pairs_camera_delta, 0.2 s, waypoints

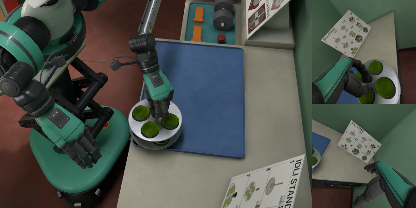R -192 99 877, 1 61 79, 85 42 -33, 96, tips 15 -12 123, 21 106 124, 4 106 125, -13 107 122, -28 104 102. L -3 14 1167, 0 61 79, -50 -69 52, 39, tips 15 -20 124, 24 -74 125, 7 -74 125, -10 -40 66, -21 -39 59. Base. Camera 1073, -1 -61 -79

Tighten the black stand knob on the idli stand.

R: position x=+0 y=+1 z=+0 rotation rx=-0.1 ry=-0.3 rz=-0.8 | L: position x=+0 y=+0 z=+0 rotation rx=-0.1 ry=-14.9 rz=-20.1 grip=-1 thumb thumb_x=+0 thumb_y=+0 thumb_z=+0 index index_x=+0 index_y=+1 index_z=+0 middle middle_x=+0 middle_y=+0 middle_z=+0 ring ring_x=+0 ring_y=+0 ring_z=+0 little little_x=+0 little_y=+0 little_z=+0 | base forward=+0 left=+0 turn_left=+0.0
